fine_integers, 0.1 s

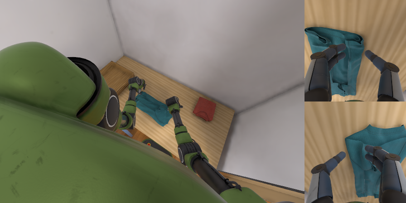R 515 98 68, 0 0 -100, -100 1 0, 46, tips 0 -32 145, 12 31 147, -12 31 147. L 511 439 69, 0 0 -100, 100 -1 0, 46, tips 0 32 145, 12 -31 147, -12 -31 147. Base. Camera 86 37 960, 38 25 -89, 55 -84 0
51467,9835,6806,-22074,22351,13,4641,0,-3226,14534,1151,3113,14653,-1151,3137,14661,51150,43929,6890,-22362,-22044,-33,4619,0,3223,14530,1152,-3082,14686,-1151,-3130,14664,0,0,0

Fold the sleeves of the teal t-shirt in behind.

51462,9866,5043,-22056,22339,9,4671,0,-3224,14529,1151,3184,14629,-1152,3185,14681,51254,43854,5027,-22386,-22011,-54,4664,0,3288,14507,1152,-3145,14677,-1151,-3141,14658,-1,-24,-2
